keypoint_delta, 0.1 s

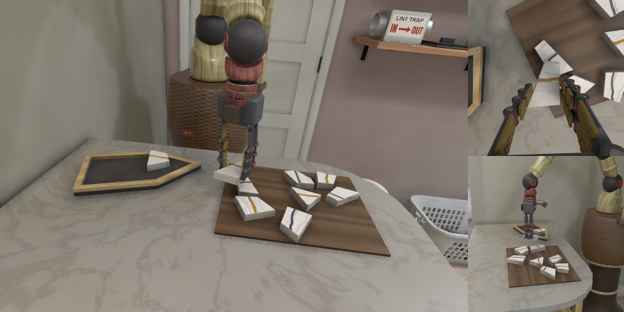R 31 330 560, 1 100 1, 90 -1 -43, 49. Base. Camera 432, 4 48 88, 100 -9 0

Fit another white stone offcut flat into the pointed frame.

R448499515501499491495500510 B500500500
